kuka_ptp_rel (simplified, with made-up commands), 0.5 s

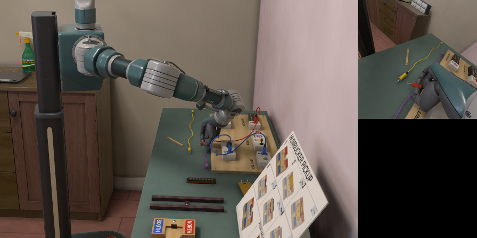R joints 92 61 -115 90 131 -66 -77, 446 -236 23, -22 -4 -97, -6 100 -3, 0, tips 18 36 107, 19 55 108, 7 45 63, -10 42 56, -22 42 51. Torso joints 644. Base. Camera 1 -1804 713, 20 92 -34, 98 -21 2

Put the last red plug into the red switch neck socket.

PTP_REL {A1 6.23, A2 2.40, A3 -0.17, A4 10.39, A5 -17.68, A6 16.57, A7 17.24}
GRIP(0.3)
